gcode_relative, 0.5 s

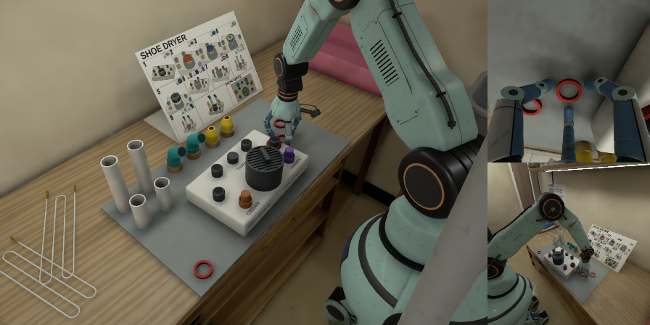R 441 -228 26, 0 0 -100, 24 97 0, 55, tips 0 -35 146, 31 18 146, -31 18 147. Base. Camera 2 531 756, 44 -56 -70, -78 -62 1

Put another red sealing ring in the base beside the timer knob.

G91 G1 X0.2 Y0.0 Z-3.3 A0.0 B0.0 C0.0 S29.5
M100 (thumb) 0.0 9.2 0.0
M100 (index) -4.5 -2.2 0.0
M100 (middle) 5.2 -3.6 0.0
